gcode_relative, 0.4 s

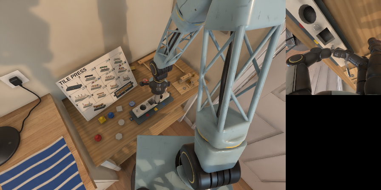R 462 131 887, 1 0 -100, 100 -1 1, 6, tips 0 -17 158, 30 98 176, 0 12 160, -30 94 177. Base. Head 1 59. Camera 8 205 1646, 52 1 -85, 2 -100 0

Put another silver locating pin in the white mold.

G91 G1 X0.1 Y-0.4 Z-9.6 A0.0 B0.0 C0.0 S0.0
